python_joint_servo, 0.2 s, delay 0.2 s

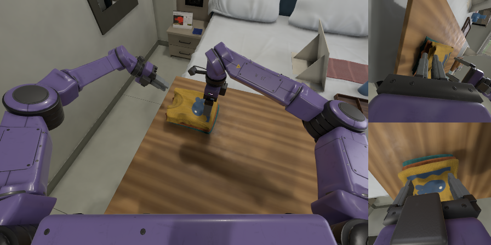R joints 79 31 102 90 40 120 -55, 533 -106 107, -1 0 -100, -95 32 1, 90. L joints 92 24 66 50 136 76 -21, 647 88 94, -4 -74 -67, -3 -67 74, 14. Torso joints 686. Base. Head 0 57. Camera 120 0 608, 54 0 -84, 0 -100 0
right.servo_j([1.387, 0.542, 1.788, 1.569, 0.706, 2.089, -0.953])
right.gripper.move(0.090)
left.servo_j([1.608, 0.424, 1.148, 0.870, 2.379, 1.328, -0.361])
left.gripper.move(0.014)
torso.move(0.686)
base.move(0.000, 0.000, 0.000)
head.move(-0.001, 0.999)

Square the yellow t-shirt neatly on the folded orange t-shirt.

right.servo_j([1.378, 0.499, 1.787, 1.494, 0.695, 2.072, -0.976])
left.servo_j([1.642, 0.461, 1.133, 0.923, 2.362, 1.334, -0.348])
left.gripper.move(0.018)
torso.move(0.685)
head.move(-0.002, 0.998)
